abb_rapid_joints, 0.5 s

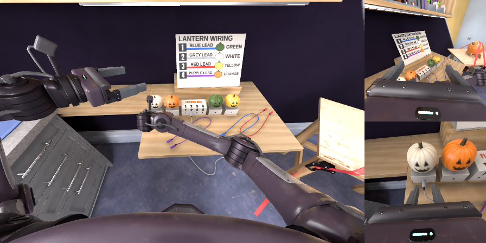R joints 55 -4 -73 76 -21 -76 -91, 590 173 74, 76 8 -64, 11 -99 0, 32. L joints 18 50 28 141 -71 0 -87, 452 170 378, 71 -67 -19, -69 -72 -3, 110. Torso joints 680. Base. Camera 132 7 567, 65 2 -76, 4 -100 0
T_ROB_R: MoveAbsJ [55.2,-4.0,-72.9,76.1,-20.6,-76.0,-90.7], vmax, fine, tool0;
T_ROB_R: g_MoveTo 32.3;
T_ROB_L: MoveAbsJ [17.5,49.7,27.7,141.3,-70.6,-0.2,-86.9], vmax, fine, tool0;
T_ROB_L: g_MoveTo 110.0;
Set_torso [679.8];
Set_base [0.0,0.0,0.0];

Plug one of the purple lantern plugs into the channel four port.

T_ROB_R: MoveAbsJ [47.7,9.3,-64.0,94.4,-32.1,-65.2,-100.4], vmax, fine, tool0;
T_ROB_L: MoveAbsJ [17.3,49.6,27.8,141.3,-70.6,-0.2,-87.1], vmax, fine, tool0;
